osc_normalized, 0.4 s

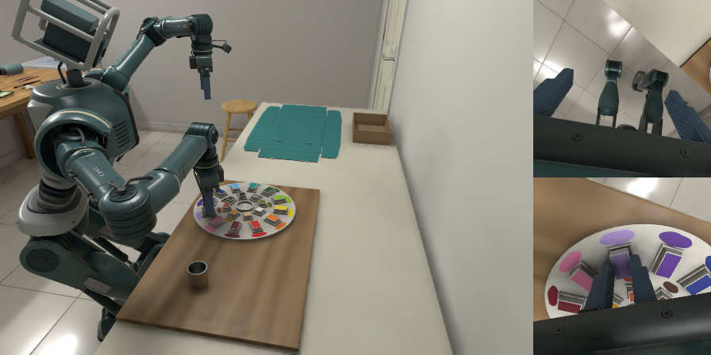R 343 -256 46, 0 0 -100, -10 100 0, 20. L 391 144 251, 0 0 -100, 0 -100 0, 110. Base. Camera 290 -1117 607, 21 85 -48, 97 -24 1

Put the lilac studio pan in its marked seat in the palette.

[-0.004, -0.003, -0.032, 0.000, 0.000, 0.000, 0.36, 0.000, 0.000, 0.000, 0.000, 0.000, 0.000, -1.00, 0.000, 0.000, 0.000]
